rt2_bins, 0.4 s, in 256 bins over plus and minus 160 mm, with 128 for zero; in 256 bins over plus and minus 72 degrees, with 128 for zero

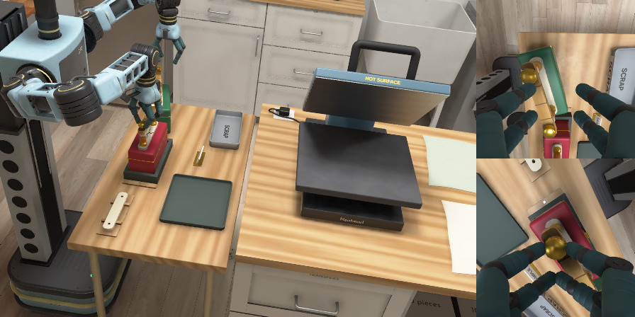R 368 -79 209, 0 0 -100, -85 53 0, 18, tips 19 -17 130, 19 18 130, -19 6 126, -19 -6 126. L 353 269 254, 0 0 -100, 100 0 0, 44, tips 19 30 131, 19 -30 131, -19 -30 131, -19 30 131. Base. Camera 736 -1334 1090, -4 79 -61, 99 12 9

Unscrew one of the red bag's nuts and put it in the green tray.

0 119 130 128 128 127 190 247 128 128 128 128 128 128 128 128 128 128 128 128 128 128 128 128 128 128 155 128 128 128 128 128 128 128 128 128 128 128 128 128 128 128
